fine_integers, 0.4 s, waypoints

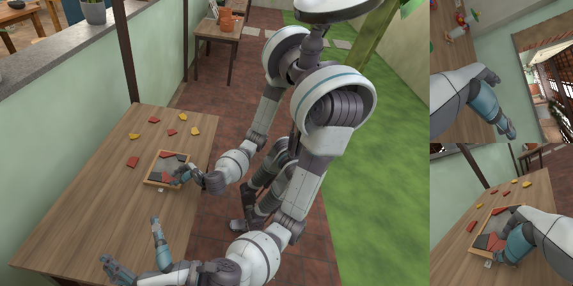R 521 45 47, 83 -4 -56, -14 -98 -13, 22, tips 23 27 153, 23 85 154, 9 54 85. L 607 476 347, 59 -80 13, -80 -54 26, 119, tips 21 13 152, 30 -130 154, 6 -130 154. Base. Camera 474 748 949, -14 -72 -68, -99 11 9
52058,4547,4719,-27183,2796,-14462,2212,2301,2716,15328,2284,8492,15437,892,5445,8478,60738,47569,34705,15562,-5412,15449,11900,2139,1350,15194,2994,-12956,15361,580,-13007,15449,0,0,0

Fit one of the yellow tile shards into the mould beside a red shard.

52026,4602,6630,-27182,2798,-14464,2545,2205,2553,15325,2182,8921,15464,892,5445,9078,60717,47595,34673,15561,-5419,15449,11900,2134,1348,15195,2995,-12955,15362,580,-13006,15449,-4,15,1
